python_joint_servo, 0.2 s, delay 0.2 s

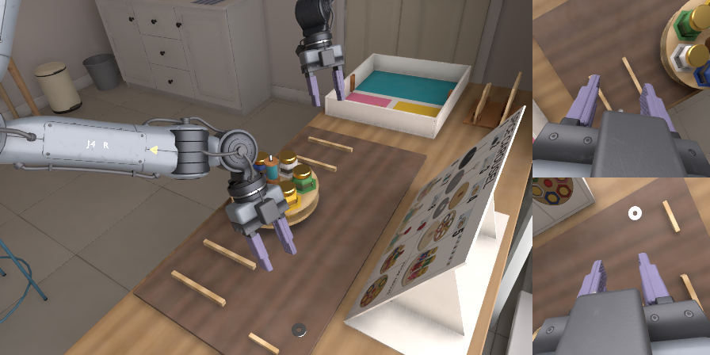R joints 8 47 -68 109 8 -67 84, 341 -217 864, 43 -13 -89, -30 -95 0, 46. L joints -31 61 -30 134 -16 -46 43, 224 207 952, 33 -26 -91, -62 -79 0, 56. Torso joints 611. Base. Camera 631 -571 1402, -50 61 -62, 82 57 -10
right.servo_j([0.147, 0.816, -1.195, 1.896, 0.138, -1.167, 1.465])
right.gripper.move(0.046)
left.servo_j([-0.546, 1.063, -0.517, 2.332, -0.286, -0.805, 0.758])
left.gripper.move(0.056)
torso.move(0.611)
base.move(0.000, 0.000, 0.000)

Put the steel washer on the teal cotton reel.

right.servo_j([0.112, 0.685, -0.954, 1.653, 0.000, -1.151, 1.617])
left.servo_j([-0.546, 1.061, -0.519, 2.330, -0.283, -0.803, 0.754])
torso.move(0.612)
